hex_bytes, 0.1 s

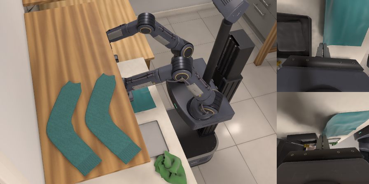R -117 1381 1083, 22 70 -67, 95 0 31, 2. L -47 1381 865, -2 99 10, 95 -1 30, 2. Base. Camera 1466, 3 82 57, 100 -3 0

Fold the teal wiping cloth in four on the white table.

82D7B5828800800800FFF7FC7B6839800800800FFF800800800
